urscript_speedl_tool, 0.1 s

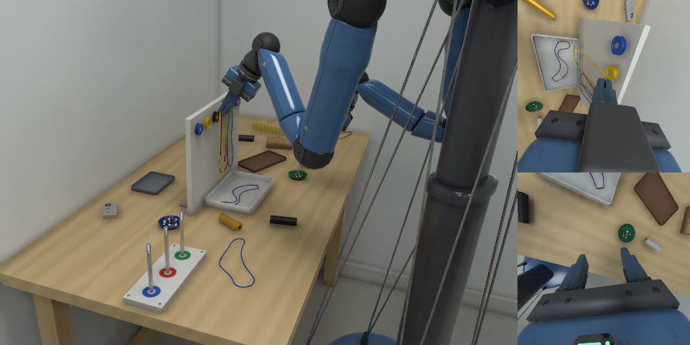R 230 563 1459, -33 93 17, -17 -24 96, 60. L -81 436 1352, -50 85 18, -80 -53 29, 2. Base. Camera 756, 2 42 91, 100 -4 0

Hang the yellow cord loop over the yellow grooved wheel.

speedl(in_tool([0.000, 0.000, 0.000, 0.00, 0.00, 0.00]), a=5) # right
rq_move(92) # right
speedl(in_tool([0.000, 0.000, 0.000, 0.00, 0.00, 0.00]), a=5) # left
rq_move(255) # left
set_base([0.000, 0.000, 0.00])
